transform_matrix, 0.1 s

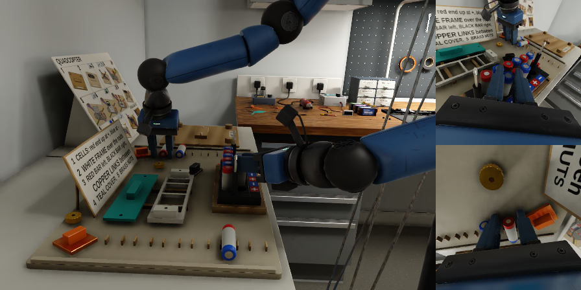R 595 -181 27, 0 -34 -94, 100 0 0, 33. L 393 44 88, 67 -70 -24, -72 -69 0, 20. Base. Camera 430 685 312, 2 -96 -29, -100 -3 3
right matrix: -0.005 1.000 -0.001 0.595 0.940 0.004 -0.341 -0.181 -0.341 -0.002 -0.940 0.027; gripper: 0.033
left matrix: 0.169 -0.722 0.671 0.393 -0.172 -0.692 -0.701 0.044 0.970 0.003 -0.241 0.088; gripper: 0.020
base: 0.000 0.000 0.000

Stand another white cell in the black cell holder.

right matrix: -0.005 1.000 0.000 0.595 0.940 0.005 -0.340 -0.181 -0.340 -0.002 -0.940 0.026
left matrix: 0.168 -0.721 0.672 0.393 -0.174 -0.693 -0.700 0.044 0.970 0.001 -0.242 0.086; gripper: 0.000
